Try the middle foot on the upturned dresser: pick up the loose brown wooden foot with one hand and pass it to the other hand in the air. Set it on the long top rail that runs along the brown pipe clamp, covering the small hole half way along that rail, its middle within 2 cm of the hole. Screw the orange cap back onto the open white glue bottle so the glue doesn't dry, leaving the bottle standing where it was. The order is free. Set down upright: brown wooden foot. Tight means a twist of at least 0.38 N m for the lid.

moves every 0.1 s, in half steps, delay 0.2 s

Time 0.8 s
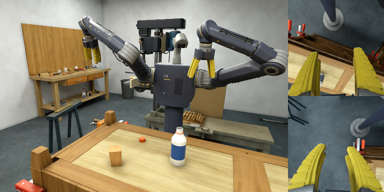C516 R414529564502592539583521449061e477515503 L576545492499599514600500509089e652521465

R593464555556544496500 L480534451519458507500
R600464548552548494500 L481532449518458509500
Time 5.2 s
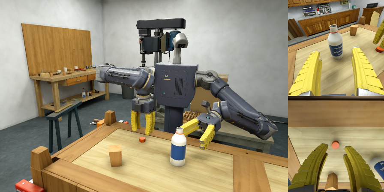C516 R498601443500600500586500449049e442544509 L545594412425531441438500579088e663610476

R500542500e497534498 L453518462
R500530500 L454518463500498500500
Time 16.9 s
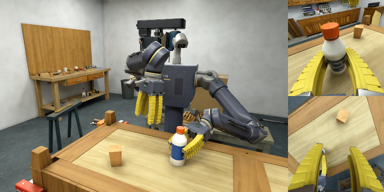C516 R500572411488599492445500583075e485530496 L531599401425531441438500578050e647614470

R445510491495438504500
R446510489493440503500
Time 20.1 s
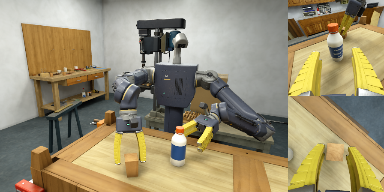C516 R487602386507591460401500484061e472554495 L543595410425531441438500579088e660612475

hold
hold
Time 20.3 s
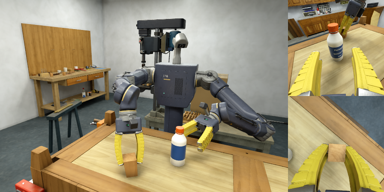C516 R487602386507592460401501484043e473554494 L543595410425531441438500579088e660612475

R500498500 L501500498500500500487
R499484502 L514498497498502503500
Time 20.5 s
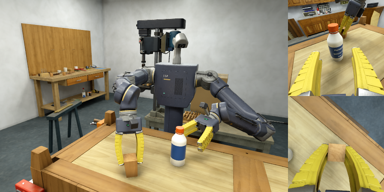C516 R487602386507591460401501484042e473554494 L543595410425531441438500579088e660612475

R500462504 L529496494496506507500
R501432510 L555492491494514510500e564480529
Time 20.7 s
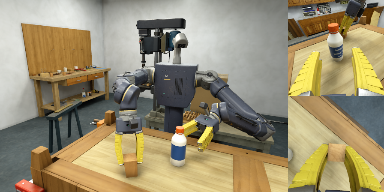C516 R487601386507592460401501484042e473554495 L544594410425530442439500579088e661612476

R502412513 L571490486489520514500e585466537
R502416513 L574488486489518514500e579462535
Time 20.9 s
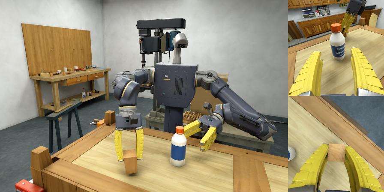C516 R487597386507591460401500484042e473552495 L547594409422527443441499581078e663612477

R501432510 L564490487492516514500e559474533
R500444507 L559490486495514513500e541492529
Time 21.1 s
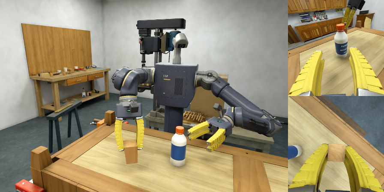C516 R488585388507591460401500484042e472544496 L557593408416520449448500586075e676606482

R502440508 L559492486495514513500e524514530
R506428510 L561490487494516515500e507538532
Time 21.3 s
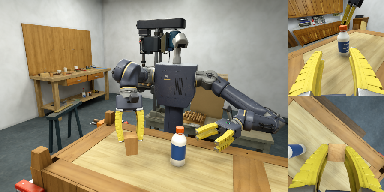C516 R487579389507591460401500484042e472541496 L563592406413515453453500588075e680605486

R509416512 L564490487493516516504e493552528
R529412515500498500500 L557490490494514515500e488546523
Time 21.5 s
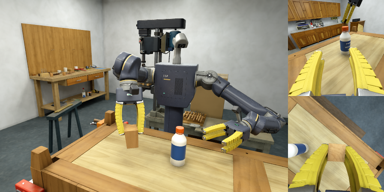C516 R488574389507591460401501484042e473539497 L568591405411511456456499590075e681606487

R553414520500496500500 L544492493494512510500
R577426523500494500500 L525494496496508507500
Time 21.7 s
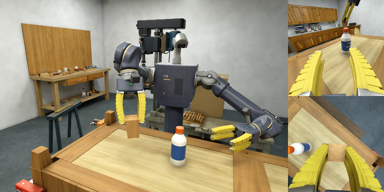C516 R489565391507591460401501484042e475533497 L575590404408505462461499592075e681611490

R596440522500492500500
R606458521500492500500
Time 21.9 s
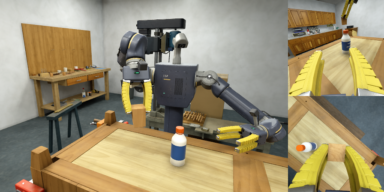C516 R498554394508591460402501481042e480526499 L580589403406500466466500594080e680615492

R609470523500492500500 L500500500
R611484524500492500500
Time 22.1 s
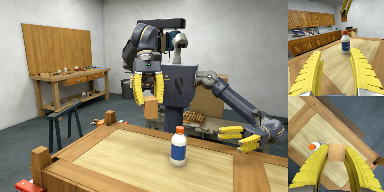C516 R509549396509591460402500478042e484522499 L580589403406500466466500594080e680616492

R614496524500492500500e540500496
R613514521500490500500
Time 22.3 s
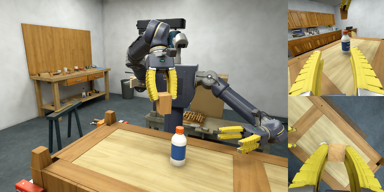C516 R518547398510591460403500476042e486521499 L580589403406500466466500594080e680616492

R609530521501490498500
R602546516501492498500
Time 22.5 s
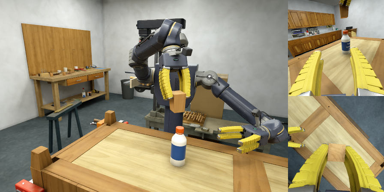C516 R533548401511591461404500472042e492522498 L580589403406500466466500594080e680616492

R595562508500494500500
R582578495500494500500
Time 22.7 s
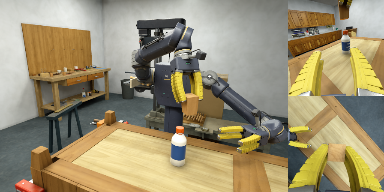C516 R544552403512591461405500470042e496524497 L580589403406500466466500594080e680616492

R568590484
R549594476
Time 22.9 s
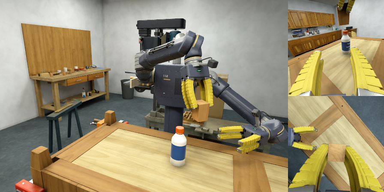C516 R554561403513592462405500468042e501528496 L580589403406500466466500594080e680616492

R535594469498498499500
R520578470
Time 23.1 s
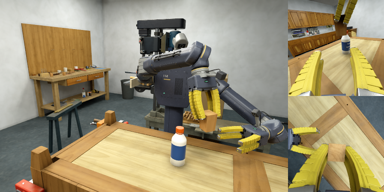C516 R558568401513592462406500467042e504531495 L580589403406500466466500594080e680616492

R512556477
R505532487500500500500
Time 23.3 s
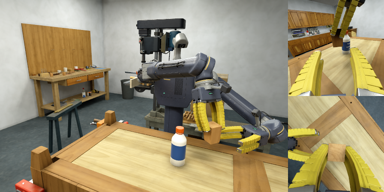C516 R561578398514591462406500466042e509538494 L580589403406500466466500594080e680616492

hold
hold
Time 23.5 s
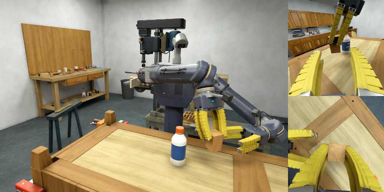C516 R563584395514591462406501466042e514543493 L580589403406500466466500594080e680616492

hold
hold
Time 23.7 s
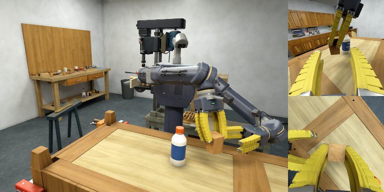C516 R562584395514591462406501466042e514543493 L580589403406500466466500594080e680616492

L487500495500500500492
L470500487
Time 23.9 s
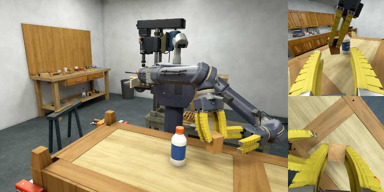C516 R562584395514591462406500466042e514543493 L580589403406500466466500594080e680616492

L454500480
L443500475500498500500
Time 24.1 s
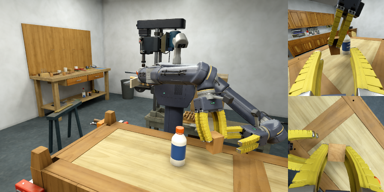C516 R562584395514591462406500466042e514543493 L578589402406500466466500594080e679616492

L437500472
L437500472500498500500
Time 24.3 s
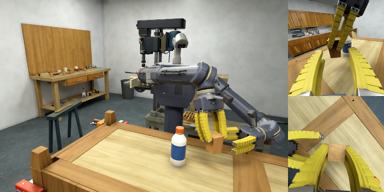C516 R562584395514591462406500466042e514543493 L573589400406500466466500594073e675616489

L451500478
L464500486500498500460
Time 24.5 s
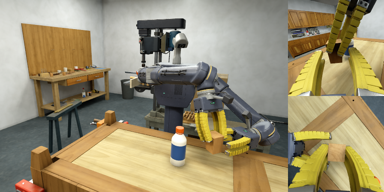C516 R562584395514591462406500466042e514543493 L564589396406500465465500594073e668616483

L484500493500498500460
L495500497500500500460
